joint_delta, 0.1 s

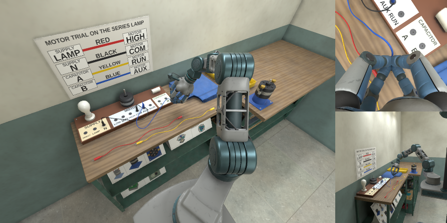R joints 64 -36 40 87 -41 45 77, 597 -195 108, 22 41 -88, 34 -88 -33, 3, tips 0 -8 156, 9 0 155, 0 14 157, -13 0 157. Torso joints 578. Base. Camera 11 128 749, 60 -29 -74, -44 -90 0

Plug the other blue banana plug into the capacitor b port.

R510519504523464423549497t500513492i481500488m500476485r524500485 B500500500
